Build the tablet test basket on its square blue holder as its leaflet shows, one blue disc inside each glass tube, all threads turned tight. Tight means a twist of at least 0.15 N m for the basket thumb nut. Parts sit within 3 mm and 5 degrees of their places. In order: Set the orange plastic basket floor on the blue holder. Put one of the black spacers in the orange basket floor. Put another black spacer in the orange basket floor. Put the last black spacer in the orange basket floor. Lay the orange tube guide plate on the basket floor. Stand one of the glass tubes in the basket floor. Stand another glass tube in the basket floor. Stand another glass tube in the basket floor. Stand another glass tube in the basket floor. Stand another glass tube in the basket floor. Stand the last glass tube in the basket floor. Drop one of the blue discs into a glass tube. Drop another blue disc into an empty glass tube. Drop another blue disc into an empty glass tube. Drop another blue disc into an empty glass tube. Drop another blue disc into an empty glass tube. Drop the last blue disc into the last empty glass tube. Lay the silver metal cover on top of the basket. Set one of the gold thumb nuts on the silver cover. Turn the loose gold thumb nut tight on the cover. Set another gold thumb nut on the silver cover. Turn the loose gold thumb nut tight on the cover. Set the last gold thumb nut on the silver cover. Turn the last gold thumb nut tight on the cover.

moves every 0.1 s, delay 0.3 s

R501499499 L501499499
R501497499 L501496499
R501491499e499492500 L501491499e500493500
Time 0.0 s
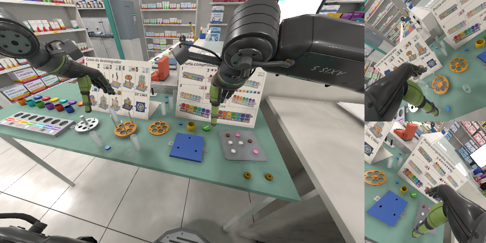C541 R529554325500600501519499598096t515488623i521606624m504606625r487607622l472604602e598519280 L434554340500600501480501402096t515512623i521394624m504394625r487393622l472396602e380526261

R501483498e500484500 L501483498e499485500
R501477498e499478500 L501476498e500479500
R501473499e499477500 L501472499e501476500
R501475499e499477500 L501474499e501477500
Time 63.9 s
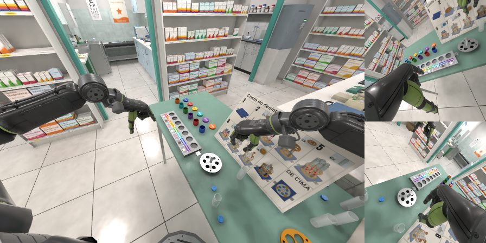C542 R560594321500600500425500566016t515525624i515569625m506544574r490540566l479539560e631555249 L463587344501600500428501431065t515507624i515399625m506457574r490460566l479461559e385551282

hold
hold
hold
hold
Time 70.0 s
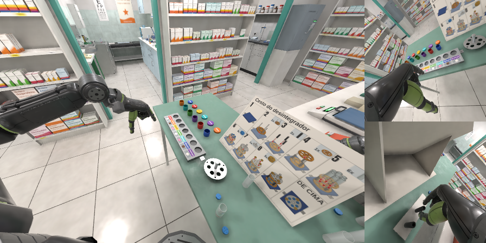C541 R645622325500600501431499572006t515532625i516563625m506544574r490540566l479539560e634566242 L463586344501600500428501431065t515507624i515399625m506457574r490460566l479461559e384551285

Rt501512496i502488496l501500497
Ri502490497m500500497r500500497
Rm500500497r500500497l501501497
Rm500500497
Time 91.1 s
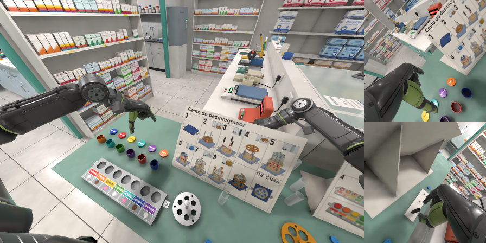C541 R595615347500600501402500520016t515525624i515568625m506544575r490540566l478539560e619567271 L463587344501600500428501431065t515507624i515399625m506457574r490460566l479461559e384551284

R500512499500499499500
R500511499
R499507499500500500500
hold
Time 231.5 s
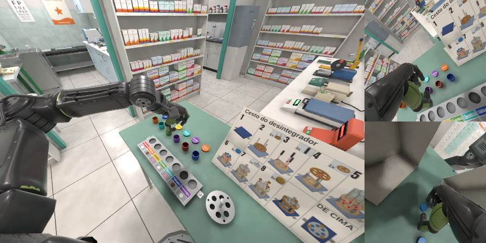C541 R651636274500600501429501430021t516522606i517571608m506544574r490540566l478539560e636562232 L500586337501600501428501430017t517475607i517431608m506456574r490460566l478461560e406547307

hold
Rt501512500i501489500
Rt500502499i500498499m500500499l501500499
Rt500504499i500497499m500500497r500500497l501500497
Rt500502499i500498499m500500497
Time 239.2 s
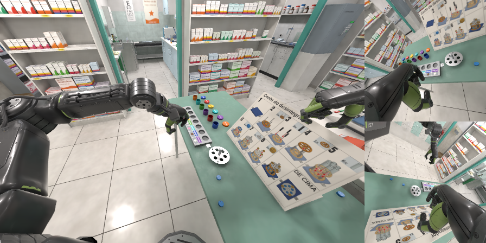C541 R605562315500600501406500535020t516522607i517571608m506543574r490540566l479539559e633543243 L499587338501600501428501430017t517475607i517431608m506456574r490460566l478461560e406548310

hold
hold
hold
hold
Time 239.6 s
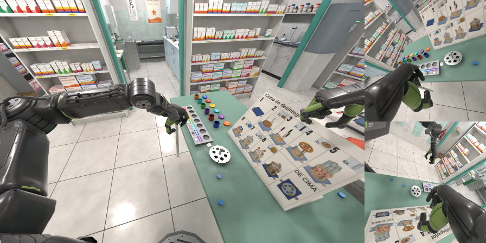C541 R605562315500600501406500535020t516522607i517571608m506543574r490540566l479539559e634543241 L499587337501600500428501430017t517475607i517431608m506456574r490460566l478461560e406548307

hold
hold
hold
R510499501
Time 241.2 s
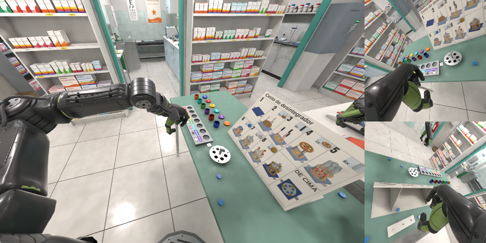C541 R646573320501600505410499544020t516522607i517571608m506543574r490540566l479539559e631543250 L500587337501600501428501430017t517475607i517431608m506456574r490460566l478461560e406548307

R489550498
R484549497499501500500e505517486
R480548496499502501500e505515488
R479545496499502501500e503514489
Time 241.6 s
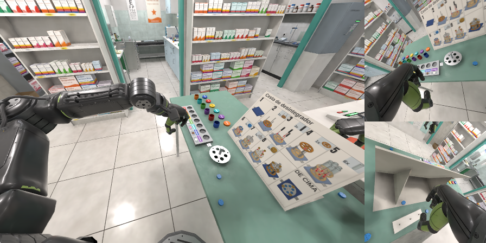C541 R649596320501600503411500546020t516522607i517571608m506543574r490540566l479539559e631552250 L499587337501600501428501430017t517475607i517431608m506456574r490460566l478461560e406548307

R479543496500502501500
R482536497500502500500
R486530496500502500500
R491521497
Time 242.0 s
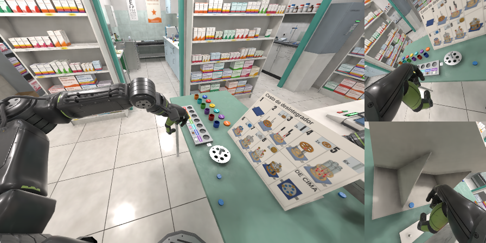C541 R641616319500600501412500548020t516522607i517571608m506543574r490540566l479539559e634559244 L499587337501600500428501430017t517475607i517431608m506456574r490460566l478461560e406548307

R495514499
R497506500
hold
hold
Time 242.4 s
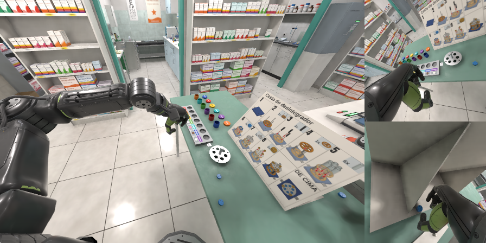C541 R636629318500600501413500550020t516522607i517571608m506543574r490540566l479539559e634564241 L500587337501600501428501430017t517475607i517431608m506456574r490460566l478461560e406548307

hold
R499504498
R499509499500501500500
R498512499
R499511499
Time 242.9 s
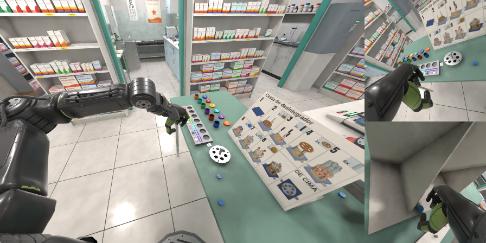C541 R636630319500600501413500550020t516522607i517571608m506543574r490540566l479539559e634565241 L500587337501600501428501430017t517475607i517431608m506456574r490460566l478461560e406548307

R499508499
R499505500
hold
hold
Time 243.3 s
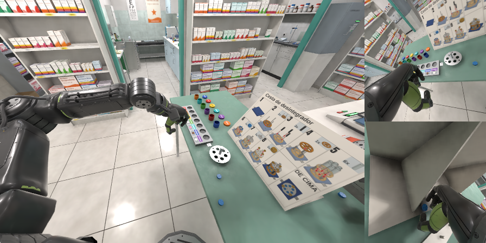C541 R636636318500600501414500550020t516522607i517571608m506543574r490540566l479539559e633567242 L500587337501600501428501430017t517475607i517431608m506456574r490460566l478461560e406548307

hold
Rt501511500i501489500
Rt500503499i500497499m500500499
Rt501503500i501496500m499500500
Rt500501500i500499500m500500501
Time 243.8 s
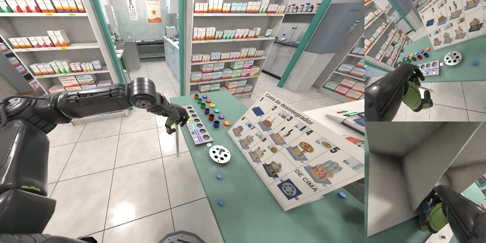C541 R636637319500600501414500550020t516523607i517571608m506543574r490540566l479539559e633567243 L500587337501600501428501430017t517475607i517431608m506456574r490460566l478461560e406548307

Rt500500499i500495499m500500499r500501499l500500499
Rt500503500i500495500m500500501r499500500l500500501
Rt500504500
Rm500500501r500500501
Rt500500499i500498499m500500499l501500499
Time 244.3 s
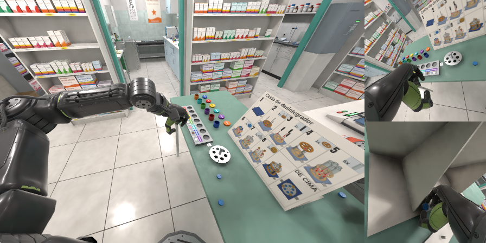C541 R636637319500600501414500550010t517529607i518564608m506543574r490540566l479539559e633567243 L500587337501600501428501430017t517475607i517431608m506456574r490460566l478461560e406548307

Rt501501498i501496497m500500497r500500497l501500497
Rm500500497
Rt501504498i501496498m500500497r500500497l501500497
Rt500503499m500500497r500500497l501500497
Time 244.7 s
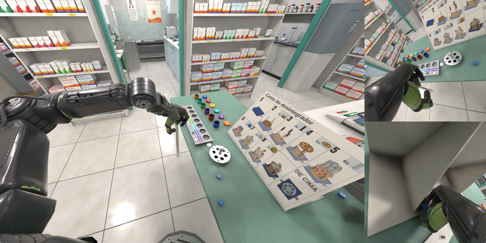C541 R636637319500600501414500550008t517530607i518562608m506543574r490540566l479539560e633567243 L500587337501600501428501430017t517475607i517431608m506456574r490460566l478461560e406548307

Rm500500497
Rm500500497r500500497l500500498
Rm500500497r500501497l500501498
R499498499
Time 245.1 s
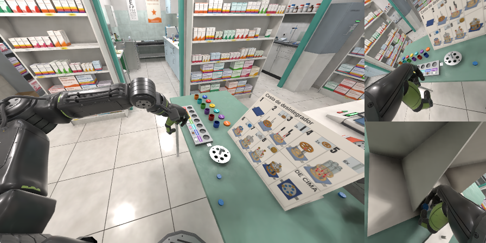C541 R636637319500600501414500550007t518531606i518562607m506543570r490540562l479539556e633567243 L500587337501600501428501430017t517475607i517431608m506456574r490460566l478461560e406548307

R499493499m500501498
R500485500m500501498r500501499l500501499
R503473502
R507459505500501500500e500485502
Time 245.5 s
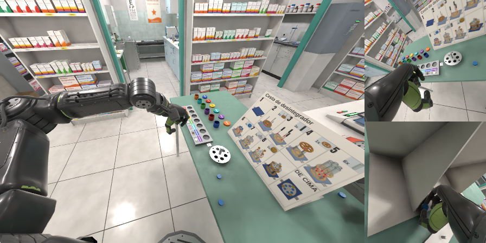C541 R636637319500600501414500550007t518531606i518562607m506543567r490540559l479540553e633567243 L500587337501600501428501430017t517475607i517431608m506456574r490460566l478461560e406548307

R511451507500502500500r499501499e500482508
R515447509500502500500
R515447511500503500500
R513445512500503500500
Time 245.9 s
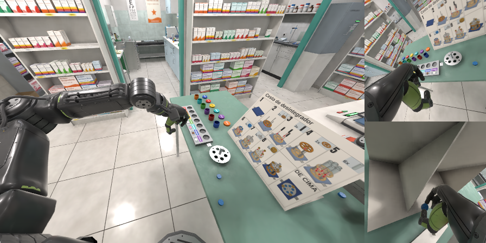C541 R638626320500600501414500551007t518531606i518562607m506544565r490541558l479541552e634564242 L500587337501600501428501430017t517475607i517431608m506456574r490460566l478461560e406548307

R510445511499503499500
R506444510499504499500
R499444509500504500500e491473518
R491445508500503500500
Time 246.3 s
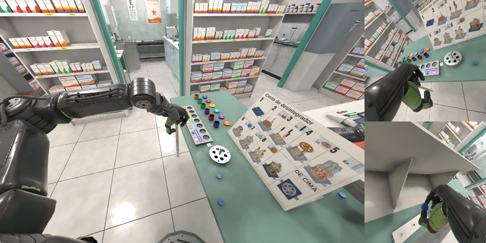C541 R645604324500600501416499554007t518531606i518562607m506544565r490542557l478541552e632556248 L499587337501600501428501430017t517475607i517431608m506456574r490460566l478461560e406548307

R481447507500503499500
R470454506
R460463505500502500500
R451475504
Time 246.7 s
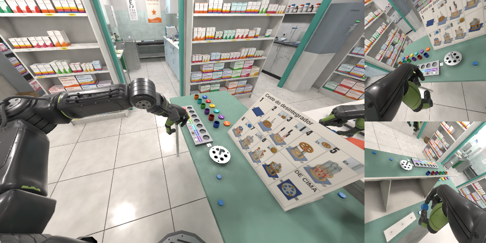C541 R645580328500600501419499558007t518531606i518562607m506544565r490542557l478541552e629546255 L499587337501600501428501430017t517475607i517431608m506456574r490460566l478461560e406548307

R447491503500501500500
R446506502e505504489
R449520501500501501500e505507490
R452530500e504511493
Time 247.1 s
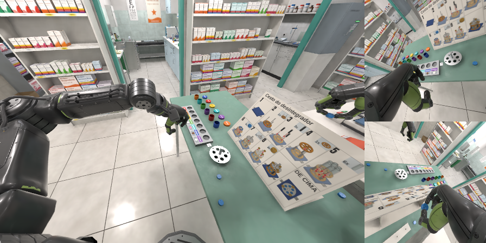C541 R630565331500600500421500561007t518531606i518562607m506544565r490542557l478541552e629542252 L500587337501600500428501430017t517475607i517431608m506456574r490460566l478461560e406548307

R456536500500501501500e503513496
R459539500e502513499
R461539500501501501500e501512502
R463539500e500512503
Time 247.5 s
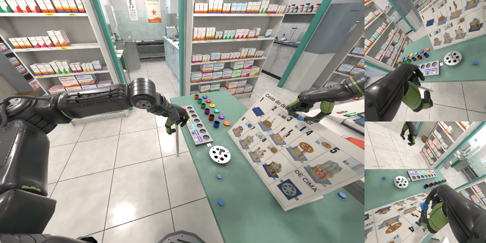C541 R608571332501600500421500562007t518531606i518562607m506544565r490542557l478541552e632544248 L500587337501600501428501430017t517475607i517431608m506456574r490460566l478461560e406548307

R467535500e498509507
R472528500
R478522499500501500500
R485515499
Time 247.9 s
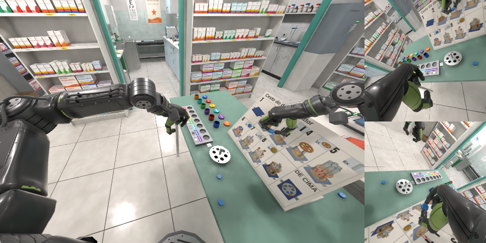C541 R591589333500600500422500563007t518531606i518562607m506544565r490542557l478541552e632549248 L500587337501600500428501430017t517475607i517431608m506456574r490460566l478461560e406548307

R491508499
hold
hold
hold
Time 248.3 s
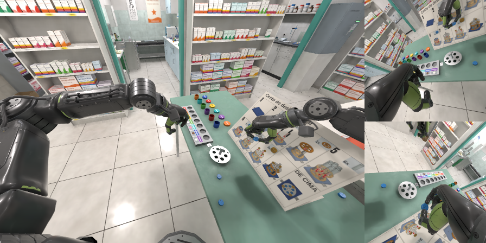C541 R582599333500600500423500564007t518531606i518562607m506544565r490542557l478541552e631552251 L500587337501600500428501430017t517475607i517431608m506456574r490460566l478461560e406548307

hold
hold
R500499499
hold
R500499499
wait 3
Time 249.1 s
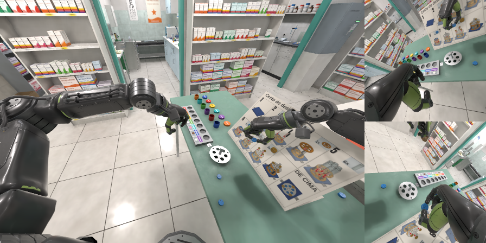C541 R581600333500600500423500564007t518531606i518562607m506544565r490542557l478541552e631552251 L500587337501600501428501430017t517475607i517431608m506456574r490460566l478461560e406548307

B500501497
B500503493
B500505487
B501508482
B501510477
B501512472
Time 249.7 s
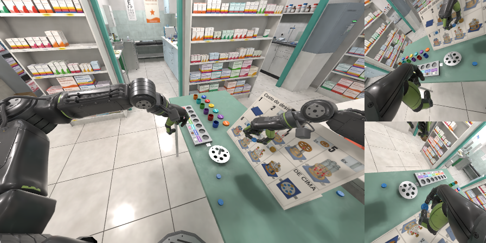C541 R581600333500600500423500564007t518531606i518562607m506544565r490542557l478541552e631552252 L500587337501600501428501430017t517475607i517431608m506456574r490460566l478461560e406548307

Rt499502498 B501514467
B501516462
B502518457
B502520452
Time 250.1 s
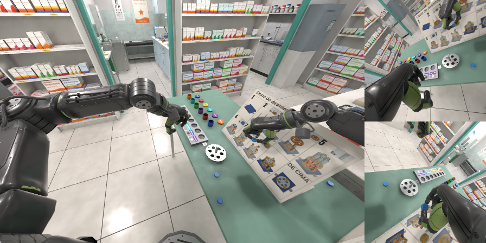C541 R581600333500600500423500564007t518531606i518562607m506544565r490542557l478541552e631552252 L500587337501600500428501430017t517475607i517431608m506456574r490460566l478461560e406548306

B502521449
B502523444
B503525440
B503527436
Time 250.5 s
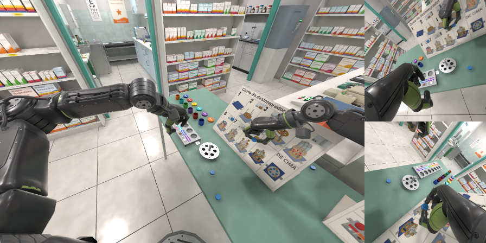C541 R581600334500600500423500564007t517531606i518562607m506544565r490542557l478541552e632552253 L500587337501600501428501430017t517475607i517431608m506456574r490460566l478461560e406548305

B504528433
B504529429
B504530427
B504531425
